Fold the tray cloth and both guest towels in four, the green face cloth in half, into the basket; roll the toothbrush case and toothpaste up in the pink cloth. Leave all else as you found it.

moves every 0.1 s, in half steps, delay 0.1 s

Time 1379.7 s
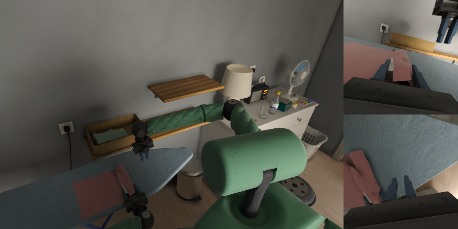C532 R473724484509599505586489550019e592646499 L454744451449499586586500551056e387720325

hold
hold
hold
hold
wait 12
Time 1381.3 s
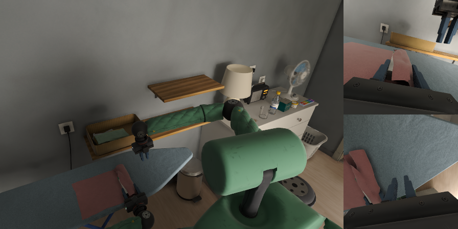C532 R473724484509599505586489550019e591646499 L454744451450500586586500550056e387720324

hold
hold
hold
hold
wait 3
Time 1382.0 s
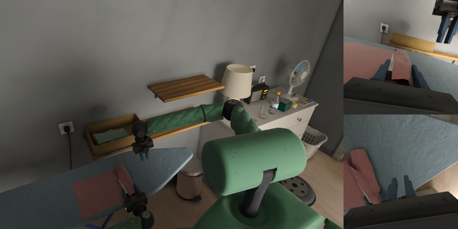C532 R473724484509599505586489550019e592646499 L454744451450500586586500550056e387720324

hold
hold
hold
hold
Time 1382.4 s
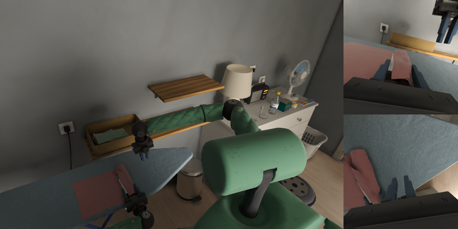C532 R473724484509599505586489550019e592646499 L454744451450500586586500550056e387720324

hold
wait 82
L504498498501500498500
L504496498502500494500
L502492497507500488500
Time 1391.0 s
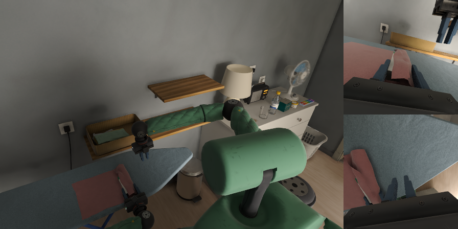C532 R473724484509599505586489550019e592646499 L454744451449500586586499551056e387720324

L500490497511500480500
L498488496513500477500
L498486496514500476500
L498486496516500474500
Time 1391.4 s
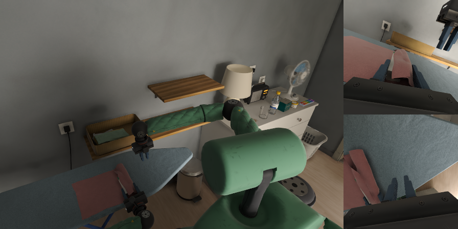C532 R473724484509599505586489550019e592646499 L453743450449501586585482550056e388722321

L498486496517500472500e501502493
L498486496516500474500
L497484498517500475500
L497486498517500475500
